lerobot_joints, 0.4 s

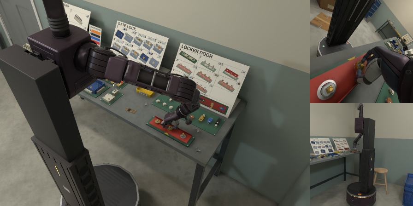R joints 59 57 -113 71 -46 54 49, 332 -302 822, -1 0 -100, -45 89 0, 13, tips 14 21 91, 15 57 91, 6 37 55, -8 33 50, -18 33 45. Torso joints 808. Base. Camera -409 -734 1803, 59 42 -68, 58 -81 0
{"j1.pos": 58.6, "j2.pos": 56.5, "j3.pos": -113.5, "j4.pos": 70.6, "j5.pos": -45.5, "j6.pos": 54.4, "j7.pos": 48.5, "grip.pos": 16, "thumb_x.pos": 13.8, "thumb_y.pos": 21.2, "thumb_z.pos": 90.5, "index_x.pos": 14.9, "index_y.pos": 57.0, "index_z.pos": 91.5, "middle_x.pos": 5.5, "middle_y.pos": 36.6, "middle_z.pos": 55.1, "ring_x.pos": -8.0, "ring_y.pos": 33.3, "ring_z.pos": 50.1, "little_x.pos": -17.6, "little_y.pos": 32.8, "little_z.pos": 45.5, "t1.pos": 807.8, "forward.pos": 0.0, "left.pos": 0.0, "turn_left.pos": 0.0}

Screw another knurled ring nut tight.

{"j1.pos": 46.8, "j2.pos": 69.5, "j3.pos": -105.7, "j4.pos": 87.6, "j5.pos": -24.8, "j6.pos": 16.7, "j7.pos": 70.2, "grip.pos": 0, "thumb_x.pos": 15.3, "thumb_y.pos": 31.8, "thumb_z.pos": 87.1, "index_x.pos": 16.2, "index_y.pos": 47.7, "index_z.pos": 87.7, "middle_x.pos": 5.5, "middle_y.pos": 36.6, "middle_z.pos": 53.9, "ring_x.pos": -8.0, "ring_y.pos": 33.4, "ring_z.pos": 49.0, "little_x.pos": -17.5, "little_y.pos": 33.8, "little_z.pos": 43.8, "t1.pos": 807.6, "forward.pos": 0.0, "left.pos": 0.0, "turn_left.pos": 0.0}
